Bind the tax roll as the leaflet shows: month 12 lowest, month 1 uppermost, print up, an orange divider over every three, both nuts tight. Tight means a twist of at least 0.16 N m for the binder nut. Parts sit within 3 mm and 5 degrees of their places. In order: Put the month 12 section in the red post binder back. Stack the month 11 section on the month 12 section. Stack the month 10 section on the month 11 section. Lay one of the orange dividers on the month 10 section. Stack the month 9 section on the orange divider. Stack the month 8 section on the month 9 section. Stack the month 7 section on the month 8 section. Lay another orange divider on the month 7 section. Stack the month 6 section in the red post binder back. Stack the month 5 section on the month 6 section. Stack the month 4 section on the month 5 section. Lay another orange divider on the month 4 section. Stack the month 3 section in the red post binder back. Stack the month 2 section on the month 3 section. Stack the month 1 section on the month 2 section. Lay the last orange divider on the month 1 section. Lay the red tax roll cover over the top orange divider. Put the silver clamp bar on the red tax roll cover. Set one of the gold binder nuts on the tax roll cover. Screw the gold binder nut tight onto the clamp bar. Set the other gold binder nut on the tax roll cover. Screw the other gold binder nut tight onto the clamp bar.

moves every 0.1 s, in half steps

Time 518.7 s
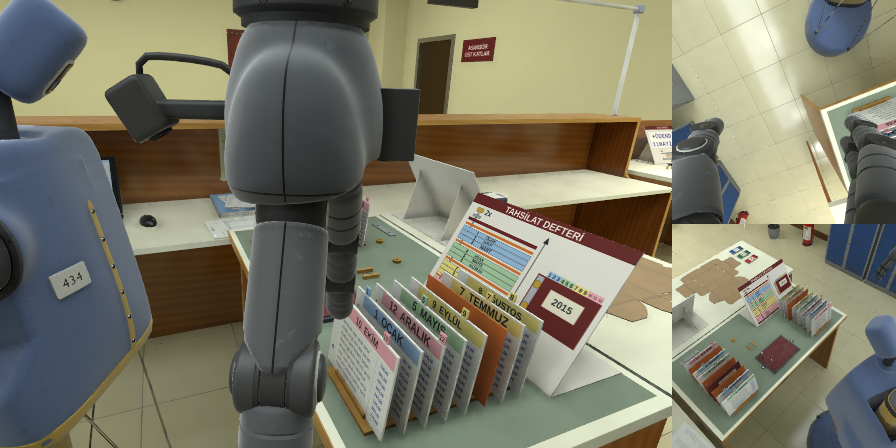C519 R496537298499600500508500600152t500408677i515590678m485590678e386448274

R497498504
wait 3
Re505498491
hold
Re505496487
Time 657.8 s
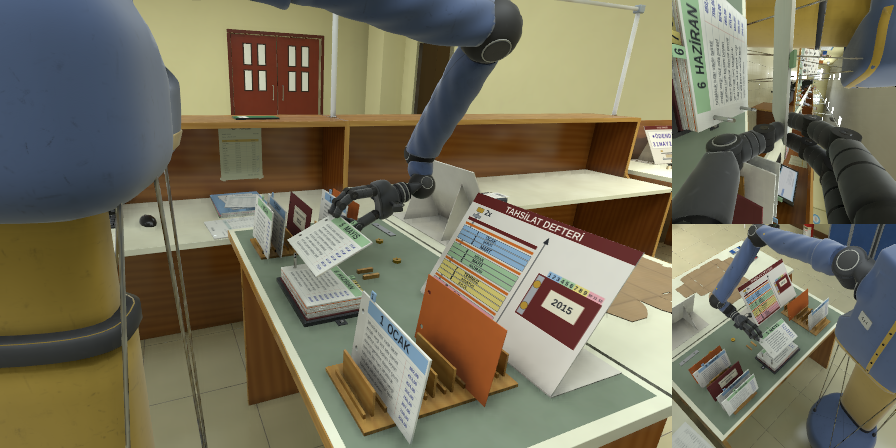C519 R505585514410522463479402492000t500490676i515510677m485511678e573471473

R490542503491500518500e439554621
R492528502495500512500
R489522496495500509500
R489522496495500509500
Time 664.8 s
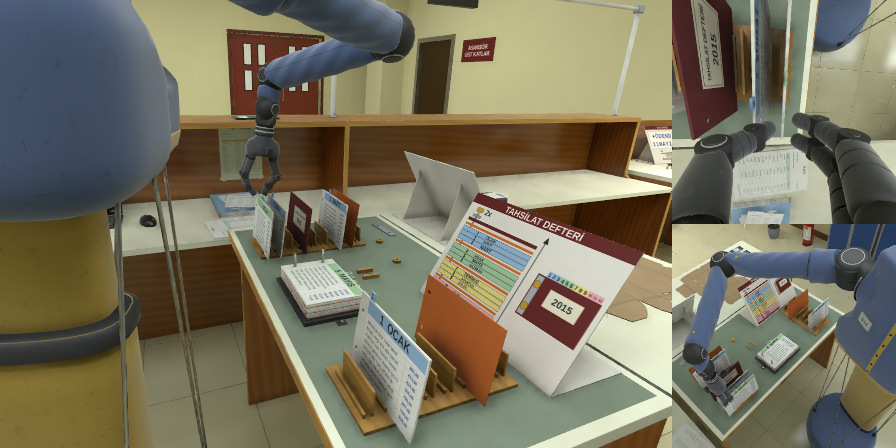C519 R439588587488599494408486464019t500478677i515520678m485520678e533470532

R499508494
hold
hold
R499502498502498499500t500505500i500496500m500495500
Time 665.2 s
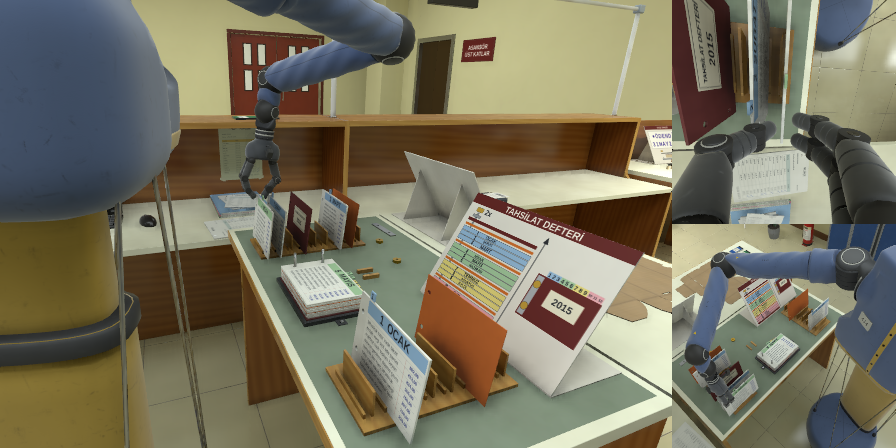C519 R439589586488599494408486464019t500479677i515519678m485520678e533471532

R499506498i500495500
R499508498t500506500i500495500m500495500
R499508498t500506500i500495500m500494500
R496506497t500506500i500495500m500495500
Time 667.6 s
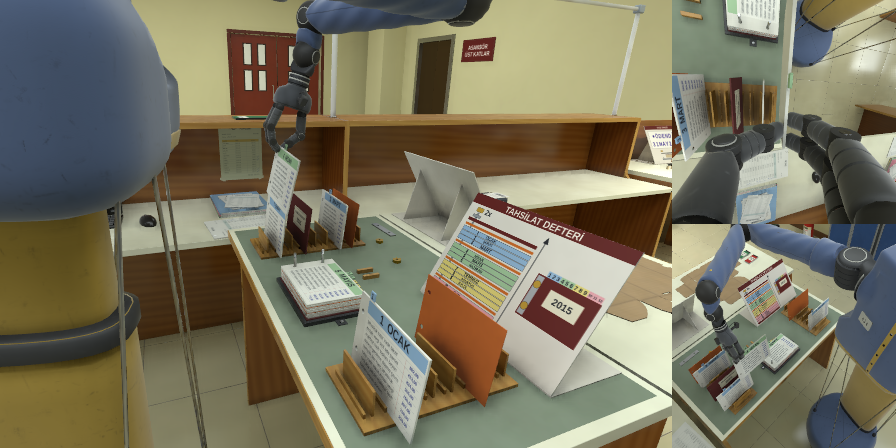C519 R463546555469594489413467464000t500490676i515510678m485510678e565452495

R567506418484498535500
R565510424483500537500
R562520427483500537500
R561530433484500537500
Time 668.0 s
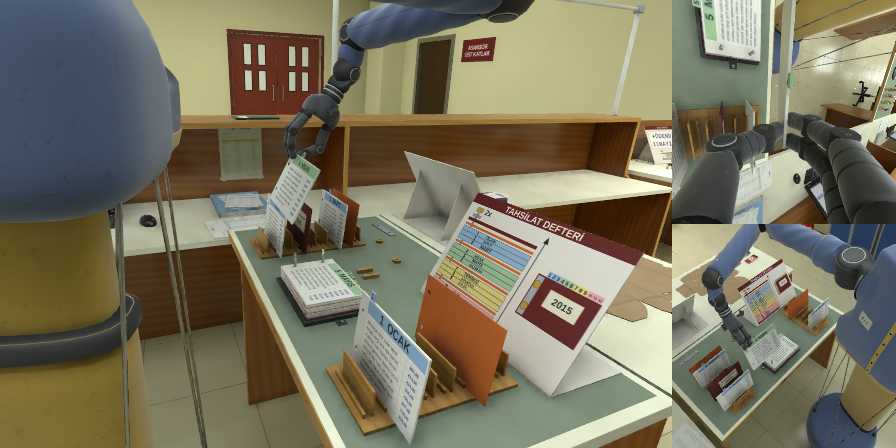C519 R476549539446582479425442469000t500490676i515510678m485510678e576453469

R559544438484500537500
R556554441484500537500
R554564447484500537500
R551570450484500537500e500510500
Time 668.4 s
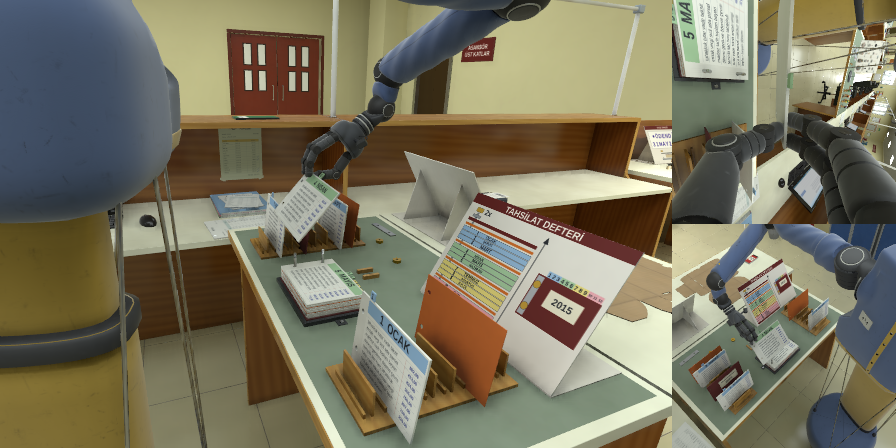C519 R487560527427562471443421476000t500490675i515510678m485511678e579453457

R545572456484500535500e496516529
R543572461485500534500e490524547
R539576465485500534500
R534578470485500534500
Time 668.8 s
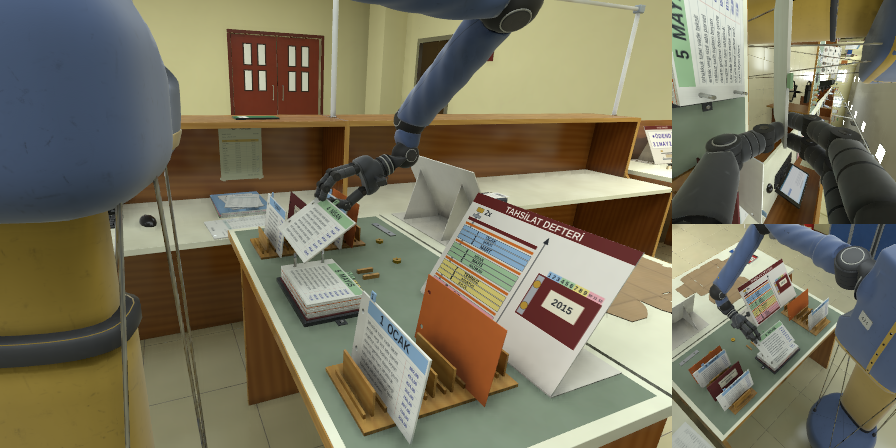C519 R495574520415541466462409484000t500490675i515510678m485511678e577458464

R527578478485500532500t500521489i500482491m500480491
R521576483486500531500
R514572488487500529500
R511566490486500527500e420564637
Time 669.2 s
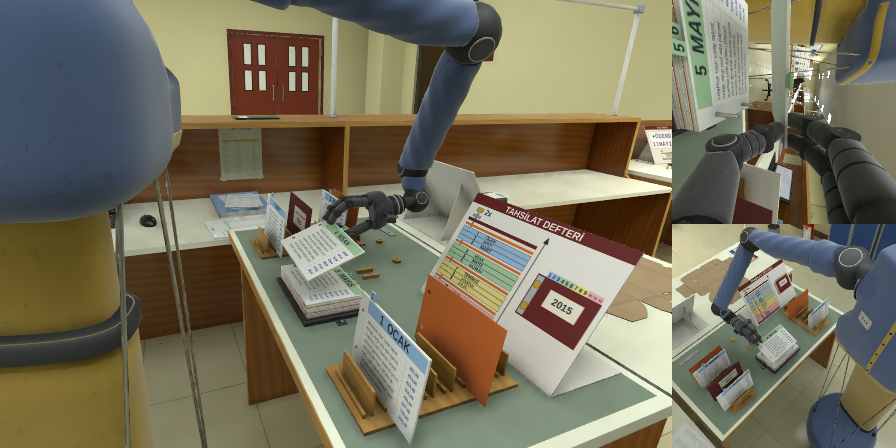C519 R501591517408513463487401495000t500490675i515510677m485511678e568471485

R510556493489500523500e420554628
R508542494492498520500e428548600
R504526494495498512500e450538562
Re471522532
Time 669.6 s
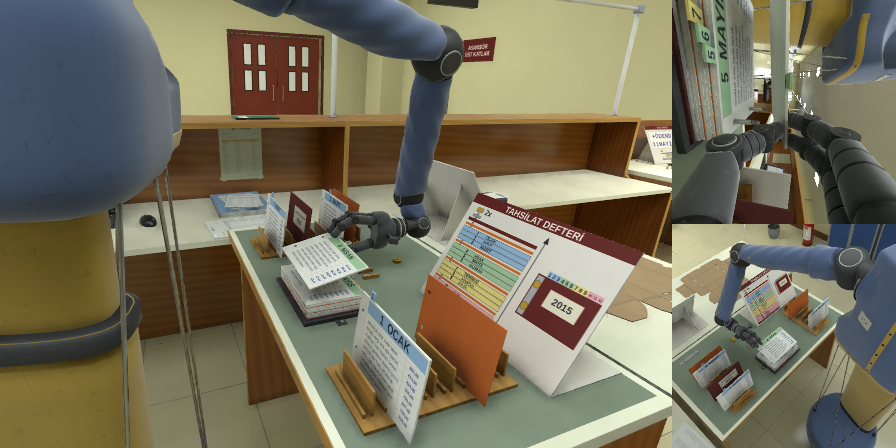C519 R503599516407500463500400500000t500490675i515510677m485511678e555480504

R497500495
hold
hold
hold
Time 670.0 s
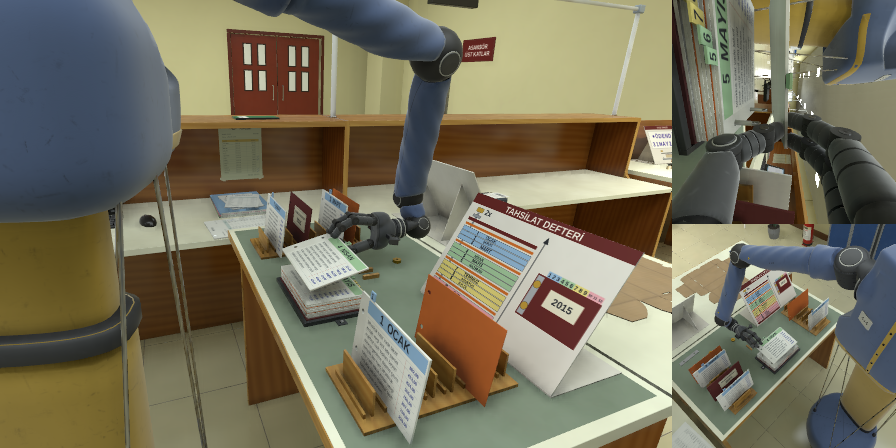C519 R503600516407500462499400500000t500490675i515510677m485511678e555481505

hold
hold
R496506493
R497514490m500479489
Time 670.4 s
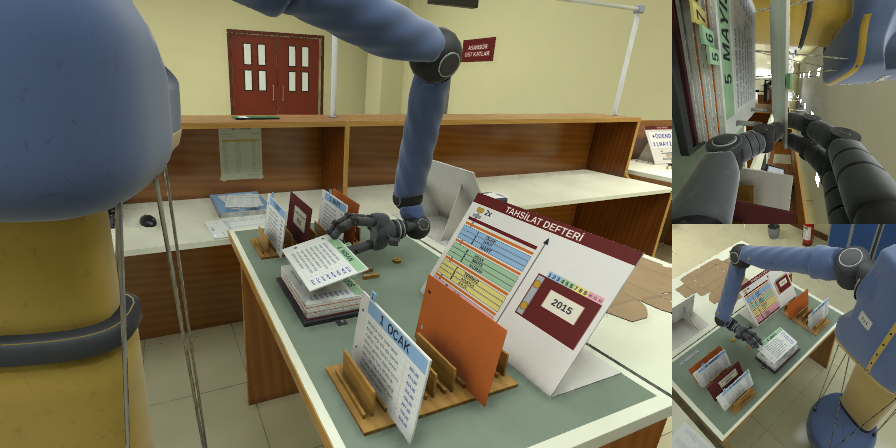C519 R503601515407500462499400500000t500490675i515510677m485511678e554481505

R496520491
R496522497
R496522497
R496522497e486528507
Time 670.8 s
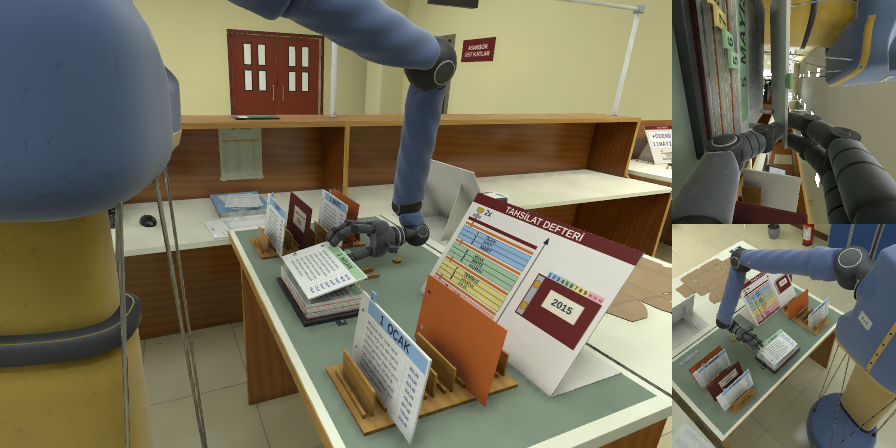C519 R503605515407500462500400500000t500490675i515510677m485511678e552486506

R498522496e489528501
R498520496e489528501
R498512496
hold
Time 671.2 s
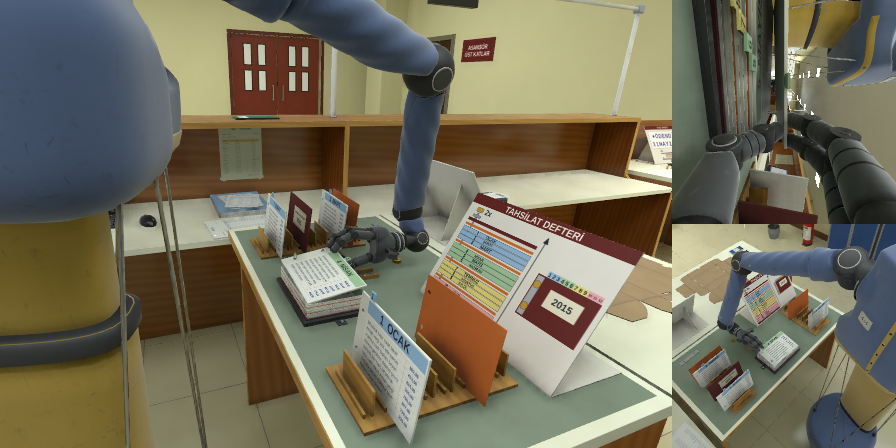C519 R503610515407500462500400501000t500490675i515510677m485511678e551490505

R496496497500502500500
hold
hold
R495500498505500491500t500516493i500487494m500484493
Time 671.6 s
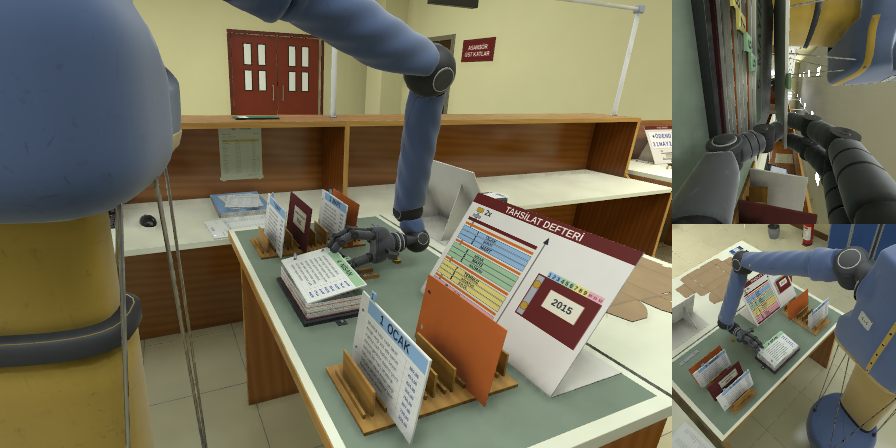C519 R503610515407501463499400500000t500490675i515510677m485511678e552490504

R494502496508500480500t500505498i500495498m500494498
R497500495511500472500t500499500i500501500m500501500
R503498492511500468500t500498500i500502500m500502500
R512494492510500471500t500497500i500503500m500503500
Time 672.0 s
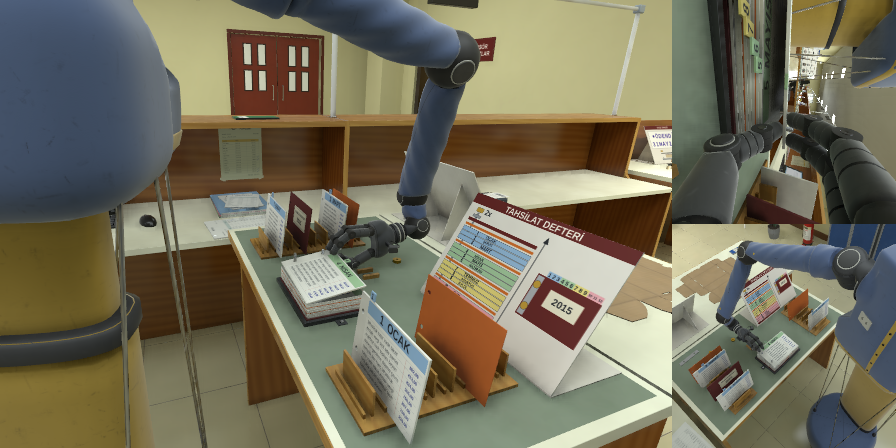C519 R504611514409521463480402493003t500487676i515512678m485513678e561484493

R519490493510500475500t500497500i500504500m500504500
R525486497510500475500t500492500i500507500m500506500
R530482501513500471500t500491500
R529464504513500467500t500492500
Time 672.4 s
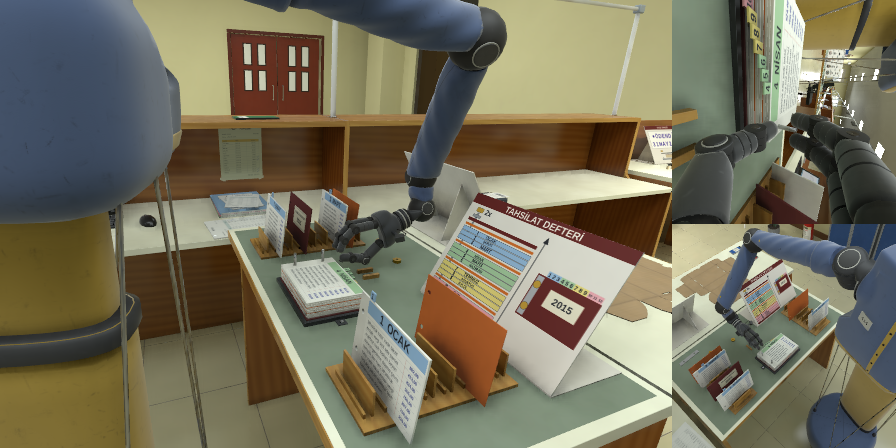C519 R510609514415541466462409485018t500479676i515518678m485519678e569474481

R523444502514500464500t500498500
R519434493514498464500m500501500
R516434483515498466500
R515436468515500466500
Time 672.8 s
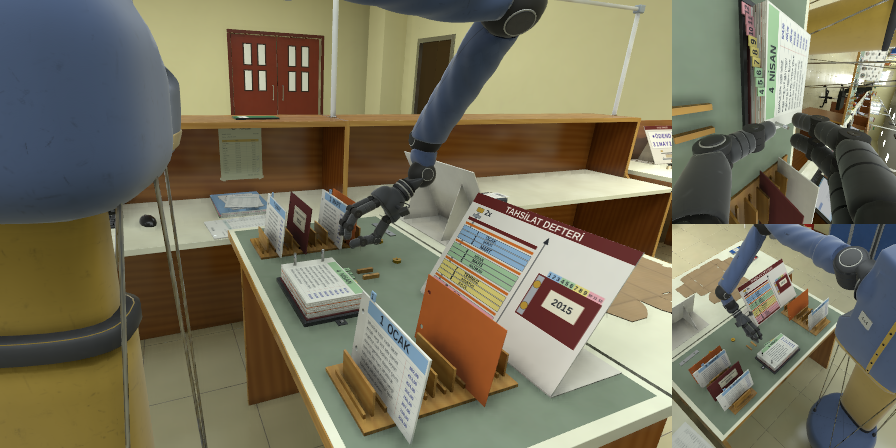C519 R515597513429564471441423476019t500478676i515519678m485520678e577460462

R517438454515500466500
R522440436515500466500
R526442425513500467500
R534448419512500470500e506462375
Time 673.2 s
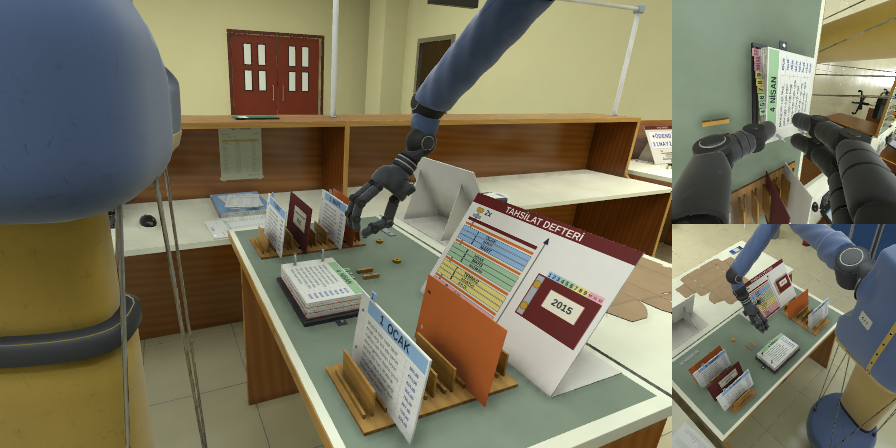C519 R520586500447582479424443469019t500478676i515519678m485520678e582448435

R542456413510498471500
R547466410510500475500
R551472408508500476500
R552474410507500479500e481462393
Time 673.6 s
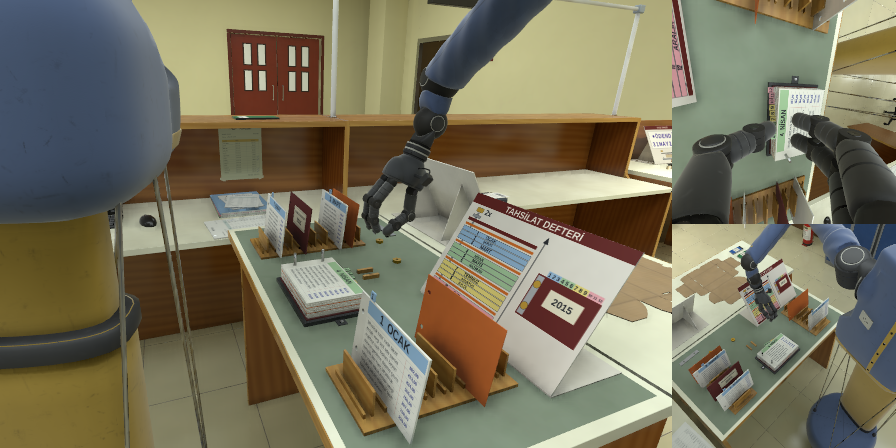C519 R531579482464592485415461466019t500478676i515519678m485520678e580440409

R552476410507500479500e476464392
R555478408508500480500e470460392
R554478409506500481500e467454396
R551484408506500481500e462460405
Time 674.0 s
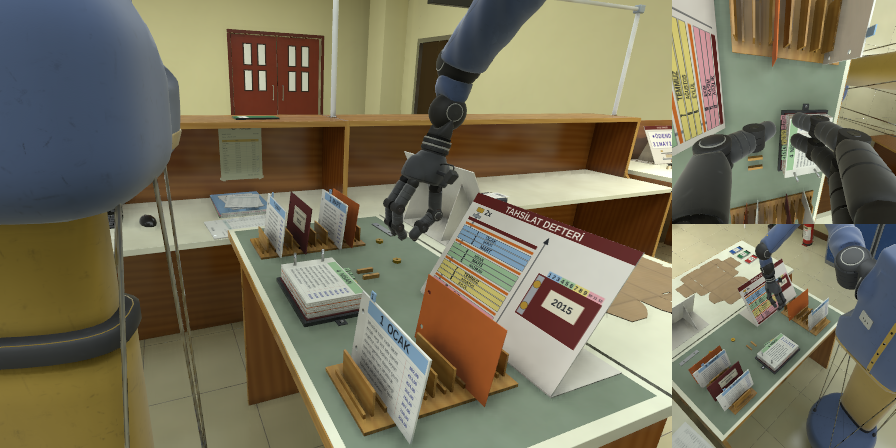C519 R543575463477597491410475464019t500478676i515519678m485520678e574431385

R547494406506500481500e459462407
R541508406504500485500e461470416
R534520410503502488500e465482433
R522534431e479496457
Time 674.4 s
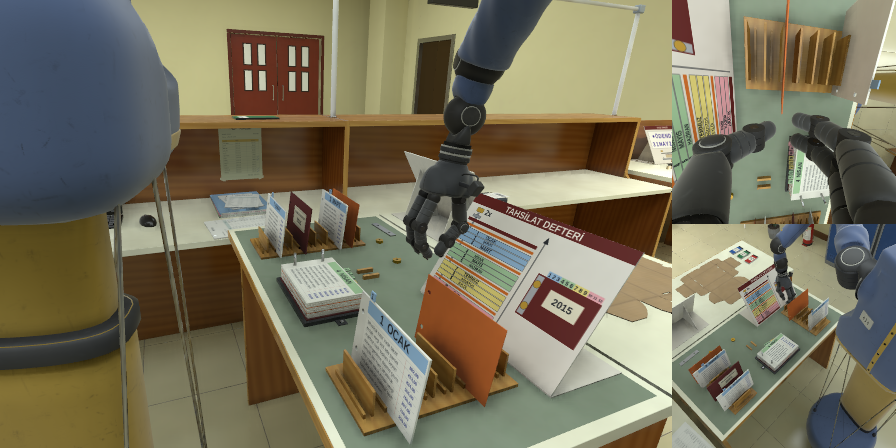C519 R552578444486599494408485464019t500478676i515519678m485520678e565424367

R510544453502500495500e492512484
R501548479e506518504
R496540495e512522514
R494522501
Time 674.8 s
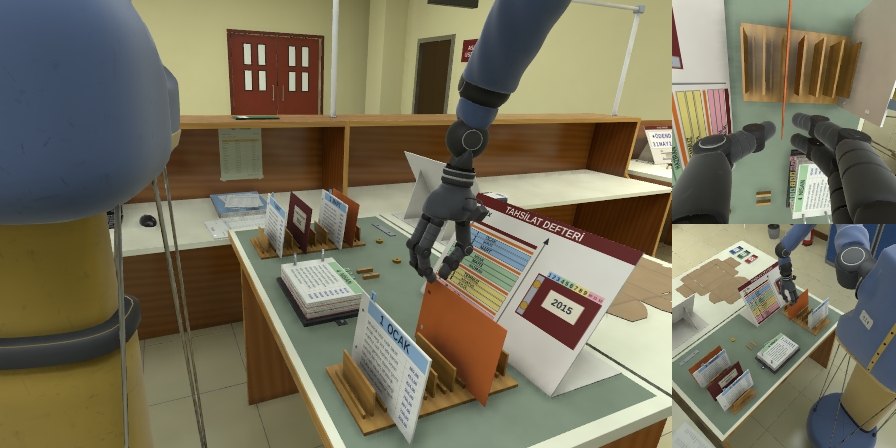C519 R553587439488599494408487463019t500478676i515519678m485520678e565427365

hold
hold
hold
R498498501
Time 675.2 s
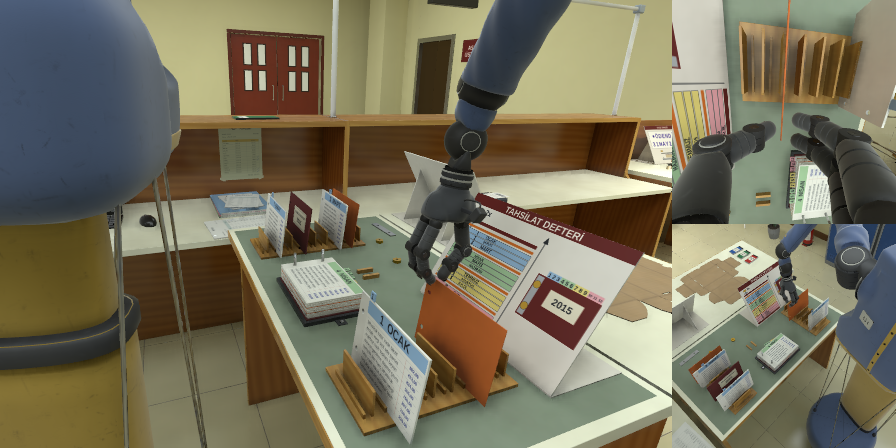C519 R552587439488599494408487464019t500478676i515519678m485520678e565427365

hold
R500500504
R501500506
hold
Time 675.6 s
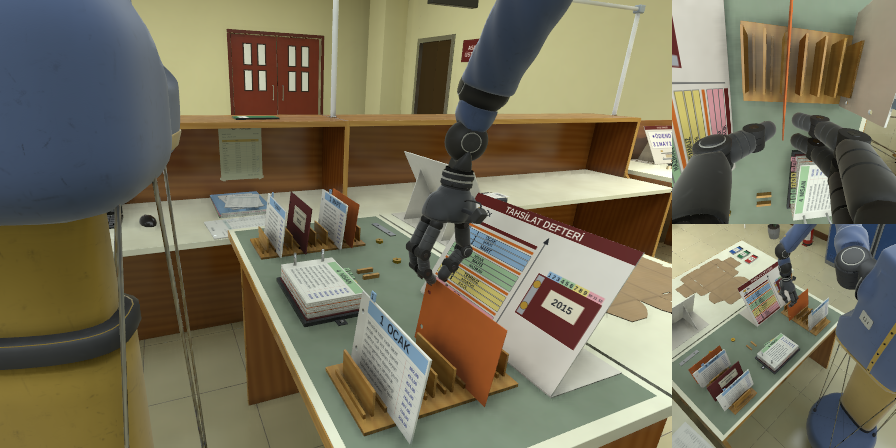C519 R553588440488599494408487464019t500478676i515519678m485520678e566427366

R497498504
hold
hold
R499502498t500503500i500497500m500496500
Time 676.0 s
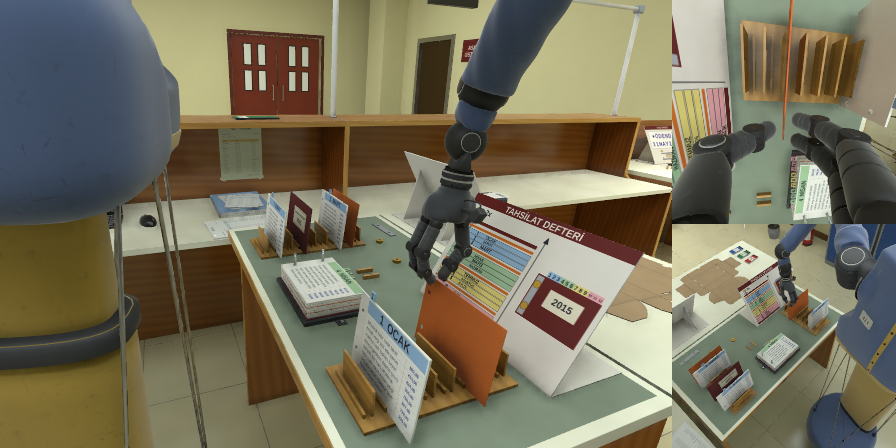C519 R553588440488599494408487463019t500478676i515519678m485520678e566427366

R501506493t500504500i500496500m500495500
R501508493m500495500
R498508496t500504500i500496500m500495500
R496506500t500504500i500496500m500495500
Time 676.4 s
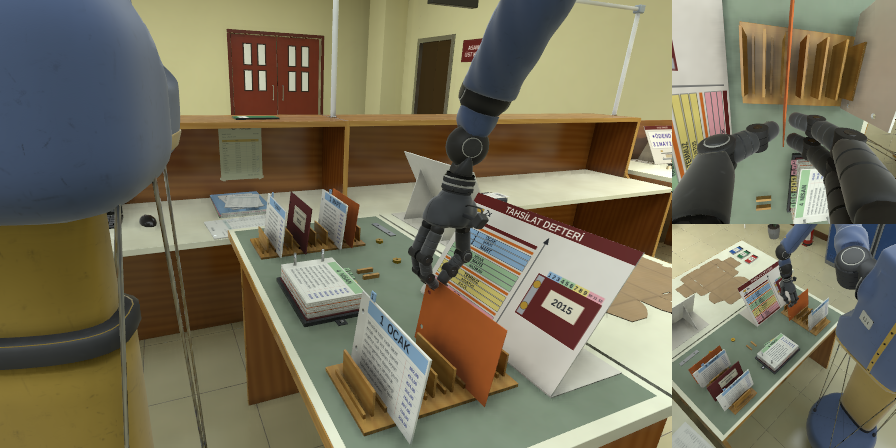C519 R553590438488599494408487463009t500483676i515515678m485514678e566428366

R496502502t500504500i500496500m500495500
R498500501t500504501i500496501m500495500
Rt500504501i500496501m500495500
Rt500504500i500495500m500500499
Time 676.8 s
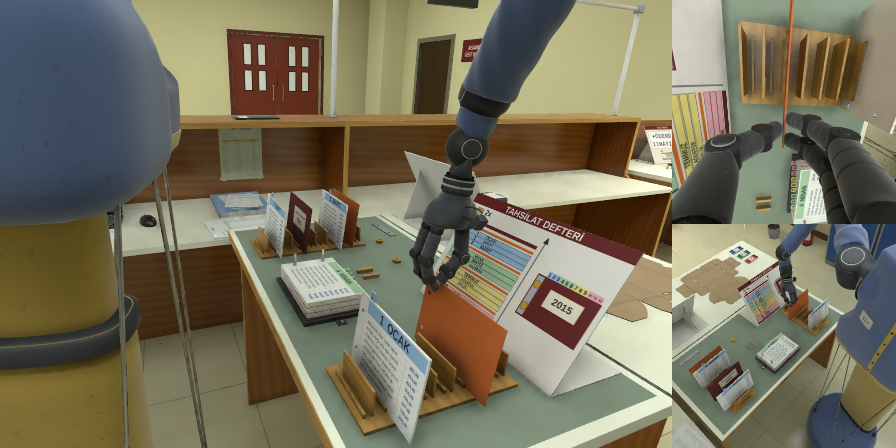C519 R553591438488599494408487463000t500488677i515511679m485510679e566428366

Rt500504498i500496498m500496498
R498494501t500512494i500490495m500489495
R501476502501498502500t500520489i500484492m500482492
R503454505t500523488i500482491m500480491e489484483
R501428515i500482491e486476480
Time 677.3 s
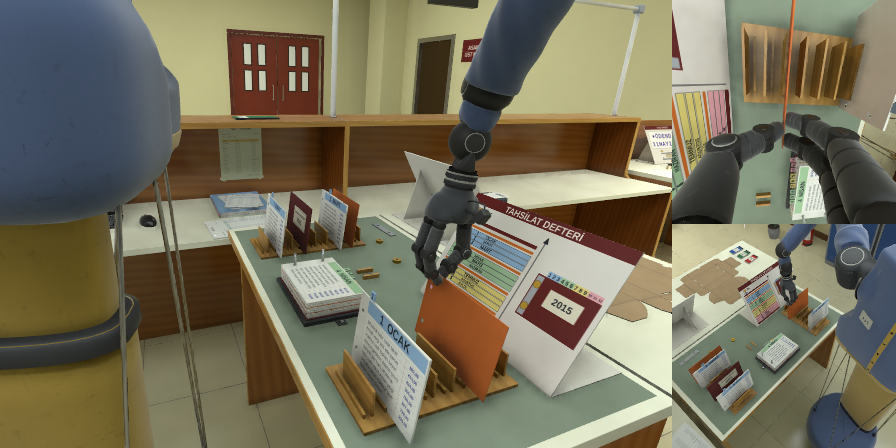C519 R554586439487599495408486463000t500490676i515509678m485508677e565426364

R499410525t500522488e488468488
R493404541499500503500e495468503
R487404560e504476522
R485404570497500504500e511482532
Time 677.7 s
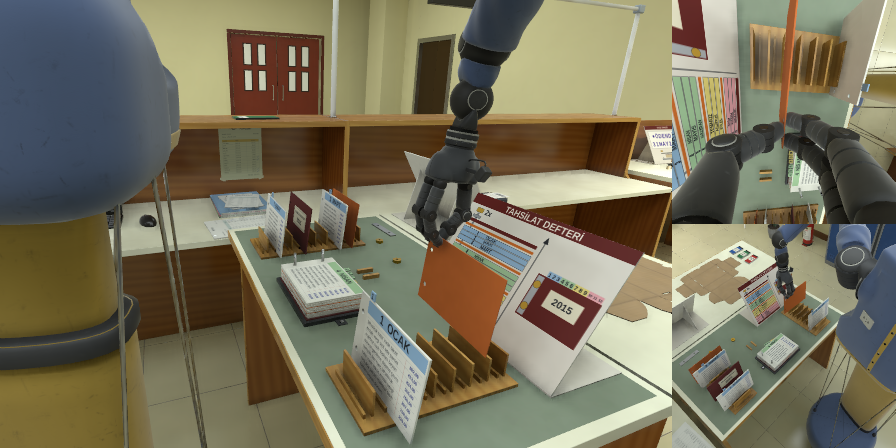C519 R553567447486599495408486463000t500490676i515509678m485508677e562419363

R483406571497500504500e514488533
R481408571498500505500e516494537
R477414576495500509500e525498550
R469438586491498518500e542514586
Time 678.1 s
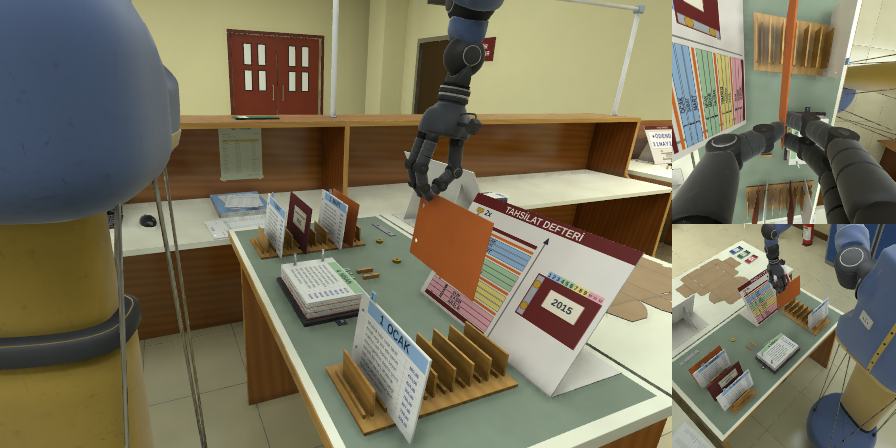C519 R550551459484599494409483463000t500490676i515509678m485508677e565416369

R460468595487498529500e554532614
R453490603486500536500e555544631
R452500602484500537500e551552636
R450510593483500537500e544556636
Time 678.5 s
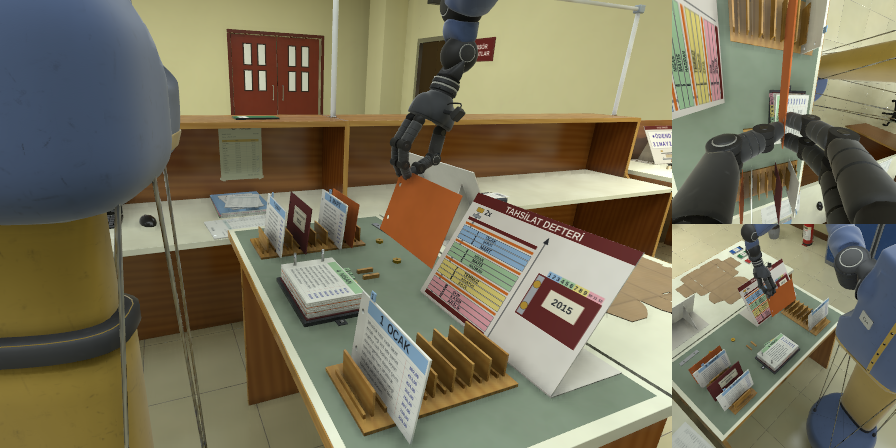C519 R541545481462591485416459465000t500490676i515509678m485508678e575424393

R447518588485500538500e534558637
R443530579485500538500e527558632
R439542572485500538500e519560631
R437558562484500537500
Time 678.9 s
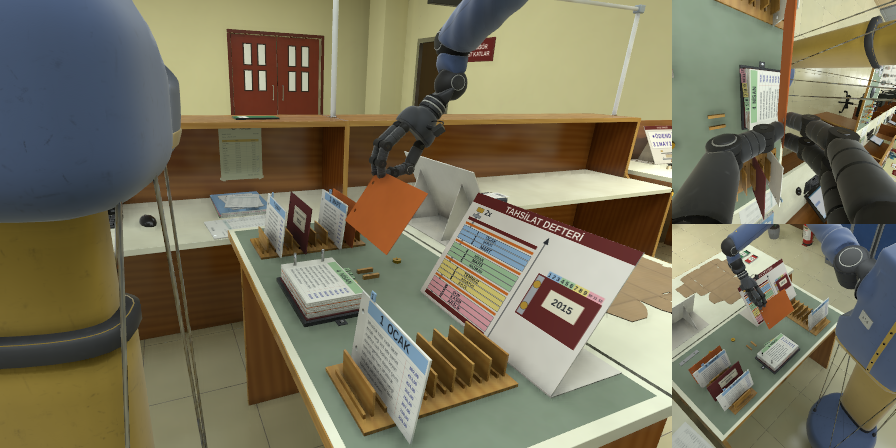C519 R529551498438575475431434471000t500490676i515509678m485508678e581436420

R438568555486500536500
R436576551484500537500
R438578546486500536500
R443582539486502536500
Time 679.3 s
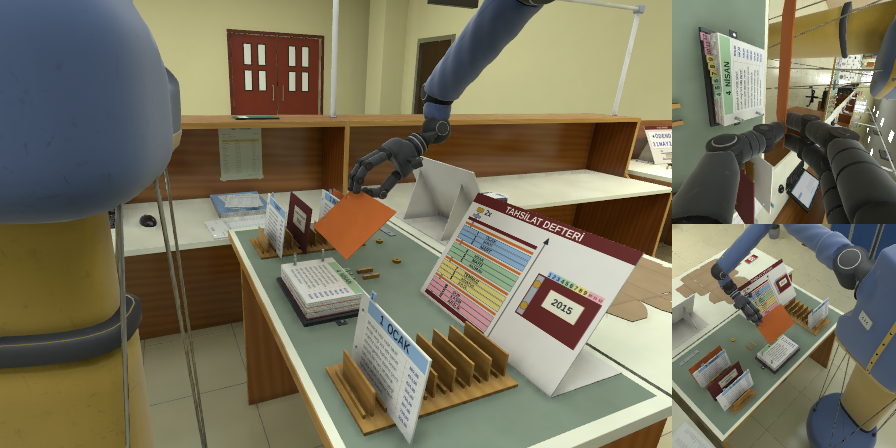C519 R515566510421552467452415480000t500490676i515509678m485508678e581451447

R451584531486502536500
R464578518486502531500
R471570510486502527500e457582612
R479562502489502523500e452570615
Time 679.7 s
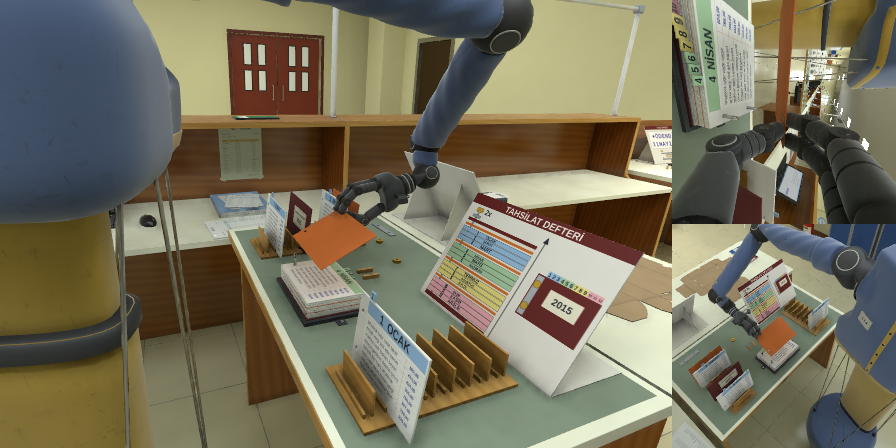C519 R508583514411528464473404490000t500490676i515509678m485508678e574469471

R483550502491500518500e447558610
R486540498493500512500e449546605
R486534498493500512500e438536606
R487532495493500512500e429526619
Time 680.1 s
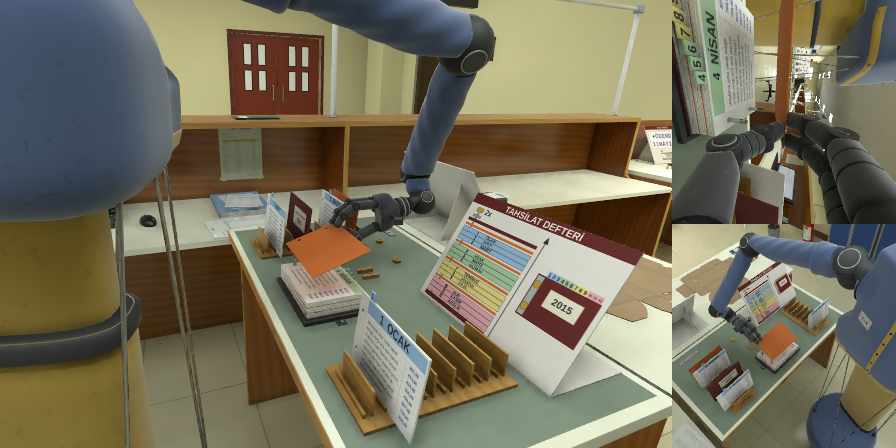C519 R506591515409517463484401496000t500490675i515509678m485508678e564478489

R488536497495500512500
R487538500493500512500
R488532497493498512500
Re464512544
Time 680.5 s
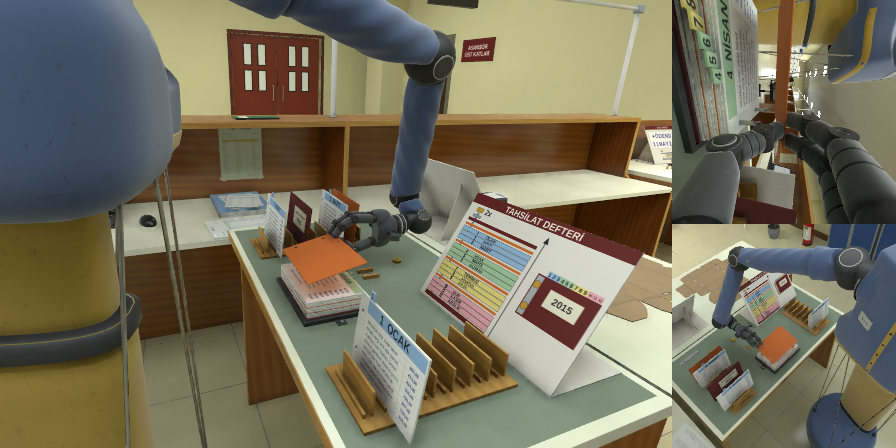C519 R504600516407504463495400501000t500490675i515509677m485508678e550483510

R495500494
hold
hold
hold
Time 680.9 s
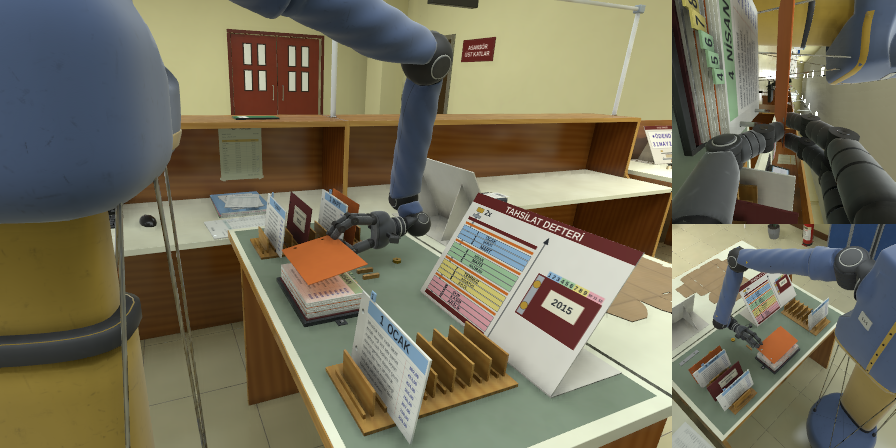C519 R504600515408504462495400501000t500490675i515509677m485508678e551483509

hold
hold
hold
R496496491
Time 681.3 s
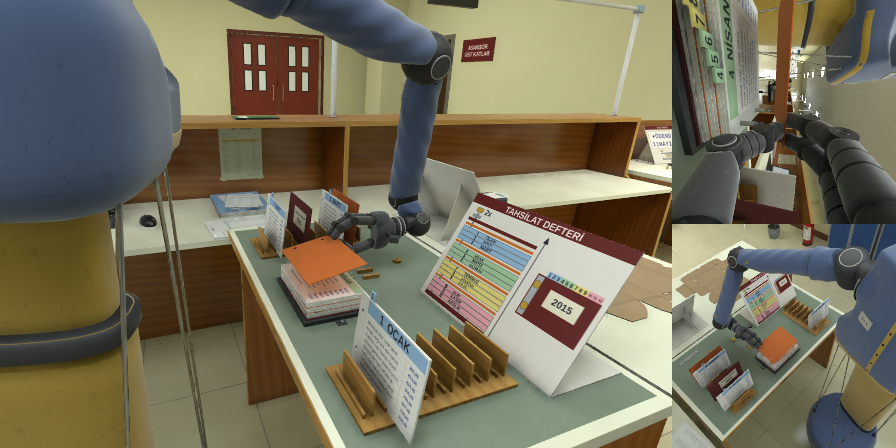C519 R503600516408504462495400501000t500490675i515509677m485508678e551483509

R495496489
hold
hold
hold
